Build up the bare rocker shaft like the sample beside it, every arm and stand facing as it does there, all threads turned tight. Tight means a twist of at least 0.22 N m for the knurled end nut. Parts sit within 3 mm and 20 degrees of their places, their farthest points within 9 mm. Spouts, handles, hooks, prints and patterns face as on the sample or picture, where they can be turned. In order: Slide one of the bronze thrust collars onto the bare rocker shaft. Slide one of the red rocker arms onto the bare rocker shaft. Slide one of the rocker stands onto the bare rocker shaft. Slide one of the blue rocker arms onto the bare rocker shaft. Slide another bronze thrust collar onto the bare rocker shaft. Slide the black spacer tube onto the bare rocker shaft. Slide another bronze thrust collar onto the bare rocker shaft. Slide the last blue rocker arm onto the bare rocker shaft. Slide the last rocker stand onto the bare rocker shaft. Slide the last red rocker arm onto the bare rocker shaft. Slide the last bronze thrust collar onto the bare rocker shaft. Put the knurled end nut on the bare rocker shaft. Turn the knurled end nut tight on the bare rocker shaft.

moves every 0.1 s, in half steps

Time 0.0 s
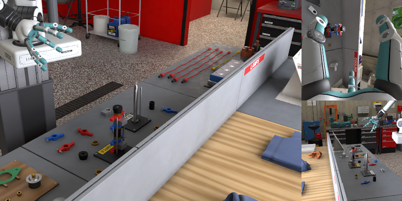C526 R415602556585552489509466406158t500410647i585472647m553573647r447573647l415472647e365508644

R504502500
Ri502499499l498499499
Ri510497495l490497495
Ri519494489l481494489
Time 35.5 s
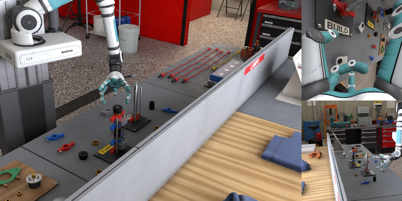C526 R463690634504562421404481480140t500440647i608465632m567592631r465548647l520507593e435555671

R484514515518552498500
R485518511517552500500
R486522510517552500500
R486524508517548500500
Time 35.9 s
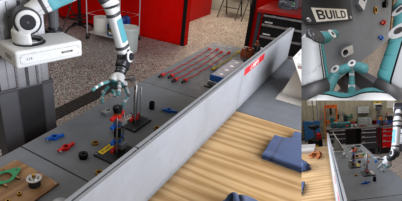C526 R458695637476571434403483517140t500440647i608465632m567592631r465548647l520507593e438556666

R488524504515542501500
R492522499510532502500
R496516499507522503500
R500510500504512501500
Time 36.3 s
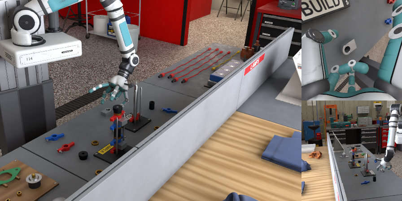C526 R456698638462575446409480536140t500440647i608465632m567592631r465548647l520507593e441558660

hold
hold
Rt500505500r504495500
Rt500521500r509488500
Rr509488500
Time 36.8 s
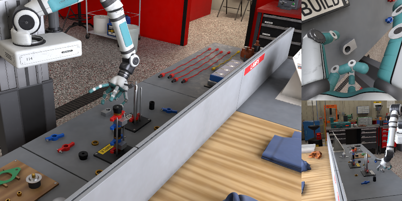C526 R455699638462575446409480536131t500448647i608465632m567592631r469543647l520507593e442559660

Rr508489500
Rr505493500
hold
hold
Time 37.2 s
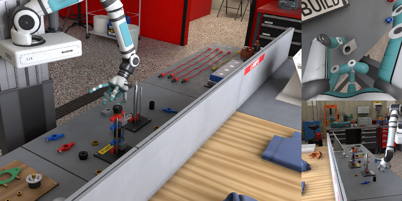C526 R455699638462575446409480536113t500461647i608465632m567592631r477532647l520507593e442559660

hold
hold
R500510496
R495518490
R495524490
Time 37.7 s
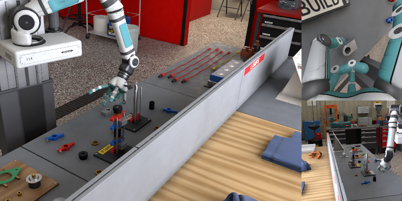C526 R455700637462575446409480536113t500461647i608465632m567592631r477532647l520507593e442560659

R498526495502498501500
R501524498
R503518499500500500500
R503510499
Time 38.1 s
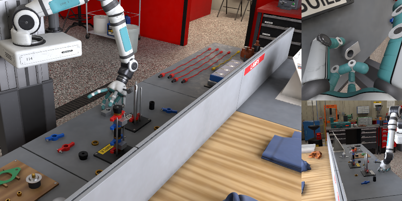C526 R454705636462576447409479536113t500461647i608465632m567592631r477532647l520507593e444563659

R502504501
hold
hold
Rt500511500r506491500
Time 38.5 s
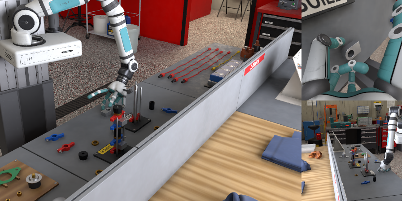C526 R454705636462576447409480536112t500462647i608465632m567592631r477532647l520507593e444563659

Rt500514500r505493502
Rt500512500r505493502
Rr506492500
Rr507491498
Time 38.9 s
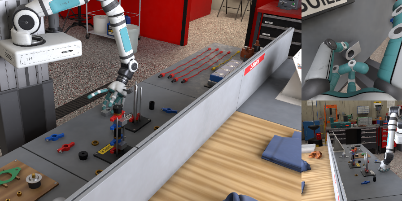C526 R454705636462576447409480536095t500475647i608465632m567592631r484522648l520507593e444563659

hold
Rr504494498
Rr505492496
Rt500503499r506490496
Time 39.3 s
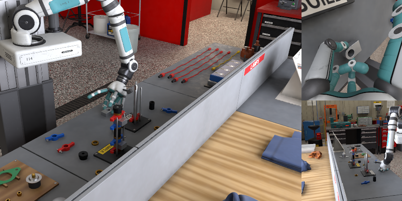C526 R454705636462576447409480536092t500474647i608465632m567592631r487518647l520507593e444563659

Rt500504498r507489494
Rt500506497r507489494
Rt500508496r506489494
R503500499t500510495r504489494
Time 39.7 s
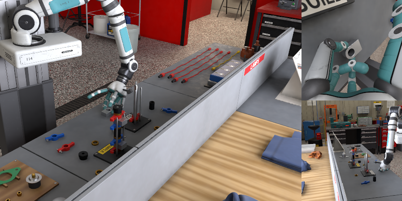C526 R454705636462576447409480536091t500474647i608465632m567592631r490517647l520507593e444563659

R503488499
R503470499500496500500
R505448498503480499500
R507432494503464497500
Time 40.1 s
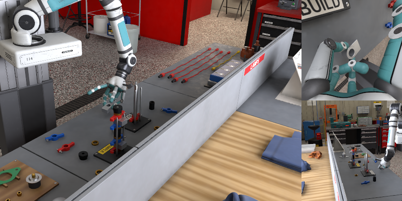C526 R455697635468577444405480526091t500475646i608465632m567592631r489518647l520507593e441557659

R511420487503452497500
R515418482505446498500
R517422478506444496500
R517426477504444495500
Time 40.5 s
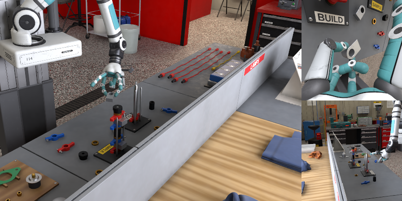C526 R458679631496580440403483485091t500475646i608465632m567592631r489518647l520507593e428537657

R519426477503444497500
R522426476503444497500
R524426475502444494500
R527424474500444494500
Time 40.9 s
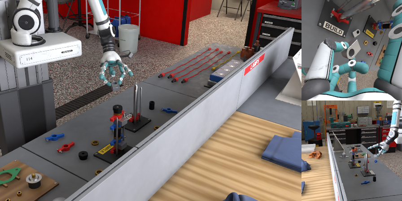C526 R463662626524581446417487445091t500475646i608465632m567592631r489518647l520507593e410522650

R532422472498444493500
R542422469495444490500
R558428464493448491500
R572442463489452494500
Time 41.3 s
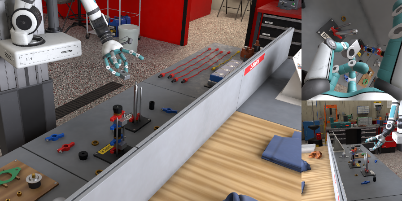C526 R474645619549577458446489417091t500475646i608465632m567592631r489518647l520507593e392512640

R579476466487460500500
R575510471487468506500
R559524480491478507500
R537522488496486505500
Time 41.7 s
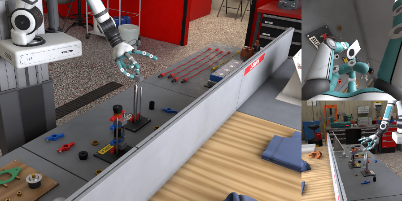C526 R488647613554576464466481408091t500475646i608465632m567592631r489518647l520507593e398514637

R517512496497494501500
hold
hold
hold
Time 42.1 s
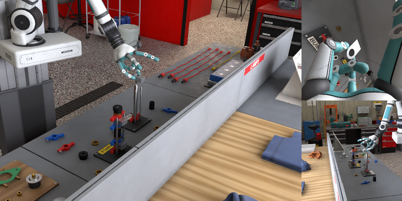C526 R489647613555575464467480408091t500475646i608465632m567592631r489518647l520507593e400515636

R504512500500502500500
R504520500500506500500
R504526500500508500500
R504528501500508500500
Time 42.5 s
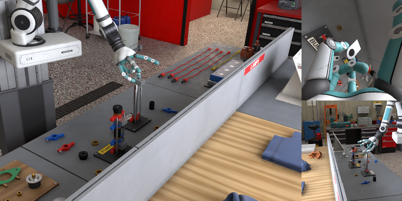C526 R489652613553575462463480409091t500475646i608465632m567592631r489518647l520507593e404517637

R502528501
R499526502500502500500
R499528502
R500530500
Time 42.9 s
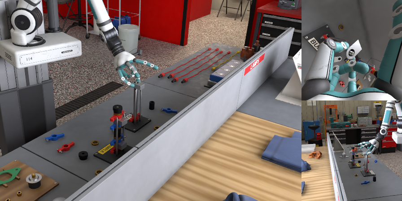C526 R488658613553575461462480410091t500475646i608465632m567592631r489518647l520507593e409520637

R503528499497502497500
R500530500493502491500
R499538502489500485500t500501501r499498500
R501546503487498482500r499498499
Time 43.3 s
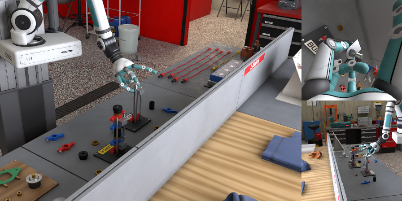C526 R488665613559568456459478411092t500474647i608465632m567592631r488518647l520507593e417525639

R501556503490498488500t500503501r499496499
R502564501t500505500r500495498
R503570499t500507499r502494497
R503570499t500507496r505493496
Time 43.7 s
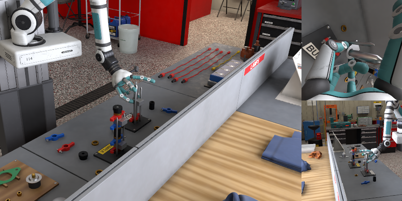C526 R488678613561564454459476412092t500475649i608465632m567592631r486517647l520507593e430537641

R502570501
R503566499
R503556499t500500499r503497499
R503542499t500500498r504496498
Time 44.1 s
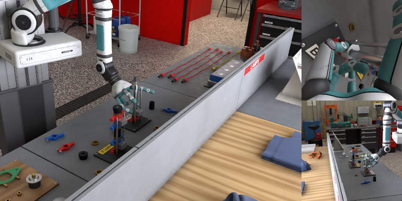C526 R488691613561564454459476412092t500474647i608465632m567592631r487518647l520507593e440549642

R502530501t500501498r505495497
R502520501t500504498r505493497
R502512501t500505499r504492496
Rt500507499r503491496
